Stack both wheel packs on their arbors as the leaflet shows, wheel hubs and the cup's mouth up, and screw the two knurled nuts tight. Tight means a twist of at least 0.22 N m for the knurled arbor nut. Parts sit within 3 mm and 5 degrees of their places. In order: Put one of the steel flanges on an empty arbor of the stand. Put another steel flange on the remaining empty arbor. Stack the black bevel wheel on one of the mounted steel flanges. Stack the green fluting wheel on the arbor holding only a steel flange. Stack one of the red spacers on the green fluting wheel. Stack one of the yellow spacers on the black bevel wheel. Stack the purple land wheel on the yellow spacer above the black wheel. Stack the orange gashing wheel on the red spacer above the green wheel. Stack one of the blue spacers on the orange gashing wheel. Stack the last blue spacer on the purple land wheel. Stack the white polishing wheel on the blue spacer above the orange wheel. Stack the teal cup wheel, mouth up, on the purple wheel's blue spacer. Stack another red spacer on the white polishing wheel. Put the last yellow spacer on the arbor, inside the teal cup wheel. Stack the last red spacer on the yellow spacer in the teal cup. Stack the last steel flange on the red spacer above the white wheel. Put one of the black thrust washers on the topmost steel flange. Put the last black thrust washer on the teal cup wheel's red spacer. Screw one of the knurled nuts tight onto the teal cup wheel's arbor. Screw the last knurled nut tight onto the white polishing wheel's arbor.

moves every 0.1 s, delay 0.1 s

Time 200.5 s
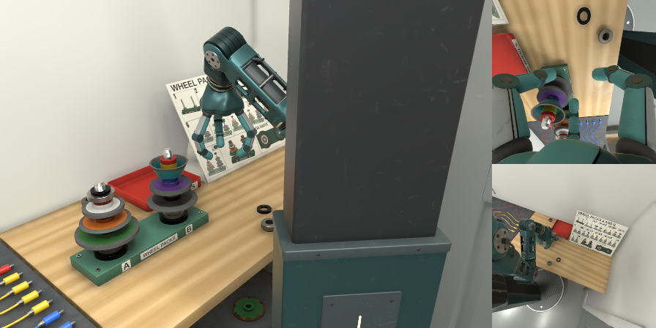C524 R488590466500600499514499401063t500460646i535520647m466520647e543566425

R532535515501520499500
R529536514501520499500
R526537512501520500500
R524537511501520500500
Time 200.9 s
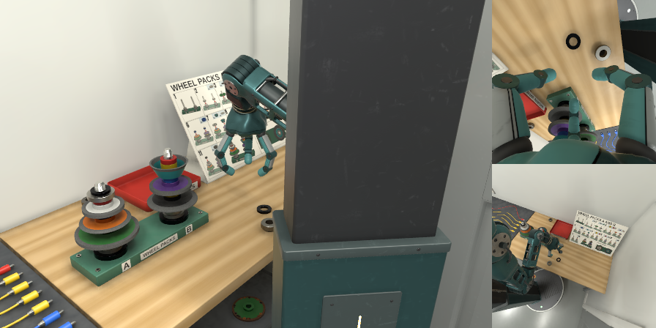C524 R501605472500600499485499401063t500460646i535520647m466520647e550564418

R522538510501519500500
R518538509501517500500
R513532506500512500500
R507523503500507499500
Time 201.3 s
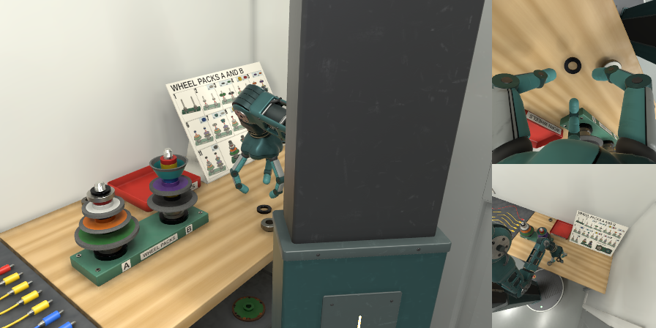C524 R508620476500600499462499408063t500460646i535520647m466520647e550564415

R502512501
R500504500501501500500
hold
hold
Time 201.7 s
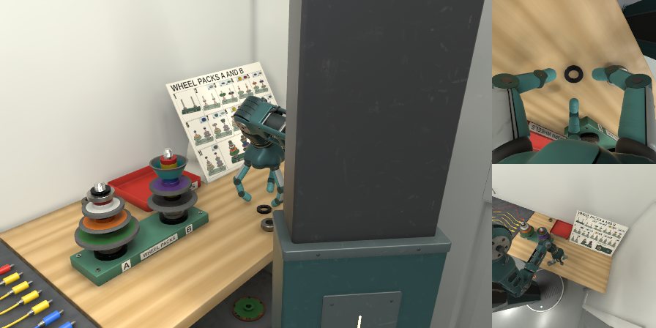C524 R509623476500600500459500409063t500460646i535520647m466520647e550564415

R500500500
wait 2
R500507500t500504495i495497493m504498493
R500515500t500505493
R500519500i496498493m504498493
